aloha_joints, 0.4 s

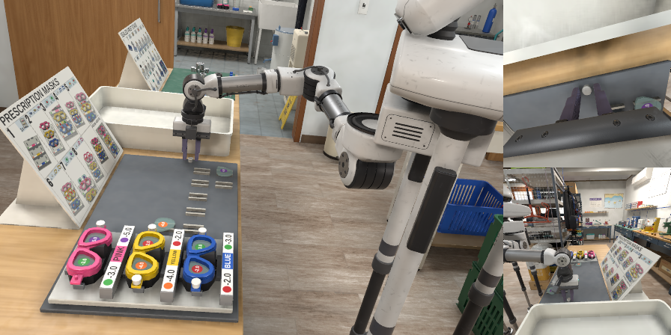R joints 63 104 -98 94 -76 81 97, 759 -160 31, 0 0 -100, -93 -36 0, 26. Torso joints 593. Base. Camera 252 901 619, 25 -85 -46, -94 -33 11
[1.108, 1.823, -1.708, 1.634, -1.328, 1.422, 1.690, 0.23, 0.593, 0.000, 0.000, 0.000]

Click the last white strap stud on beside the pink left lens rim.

[1.107, 1.825, -1.706, 1.635, -1.326, 1.423, 1.691, 0.08, 0.593, 0.000, 0.000, 0.000]
